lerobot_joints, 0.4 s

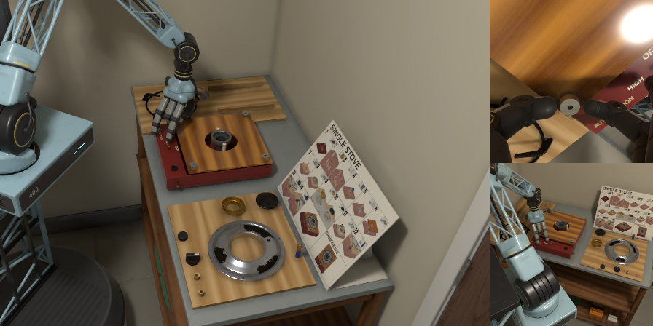R joints -98 44 -42 111 38 47 133, 306 533 83, -2 -11 -99, -16 -98 11, 31, tips 0 -30 157, 30 100 174, 0 25 160, -30 100 173. Torso joints 482. Base. Camera 999 -851 1247, -23 72 -65, 93 37 8
{"j1.pos": -98.2, "j2.pos": 44.3, "j3.pos": -42.4, "j4.pos": 110.9, "j5.pos": 37.9, "j6.pos": 46.9, "j7.pos": 132.9, "grip.pos": 21, "thumb_x.pos": 0.0, "thumb_y.pos": -29.7, "thumb_z.pos": 157.3, "index_x.pos": 30.3, "index_y.pos": 100.3, "index_z.pos": 173.9, "middle_x.pos": 0.0, "middle_y.pos": 24.9, "middle_z.pos": 160.0, "ring_x.pos": -30.3, "ring_y.pos": 99.8, "ring_z.pos": 173.4, "t1.pos": 482.2, "forward.pos": 0.0, "left.pos": 0.0, "turn_left.pos": 0.0}

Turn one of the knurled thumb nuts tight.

{"j1.pos": -99.6, "j2.pos": 41.8, "j3.pos": -44.4, "j4.pos": 110.6, "j5.pos": 35.5, "j6.pos": 49.5, "j7.pos": 134.6, "grip.pos": 20, "thumb_x.pos": 0.0, "thumb_y.pos": -28.7, "thumb_z.pos": 157.4, "index_x.pos": 30.3, "index_y.pos": 123.1, "index_z.pos": 158.8, "middle_x.pos": 0.0, "middle_y.pos": 25.2, "middle_z.pos": 160.0, "ring_x.pos": -30.3, "ring_y.pos": 123.6, "ring_z.pos": 157.8, "t1.pos": 482.2, "forward.pos": 0.0, "left.pos": 0.0, "turn_left.pos": 0.0}
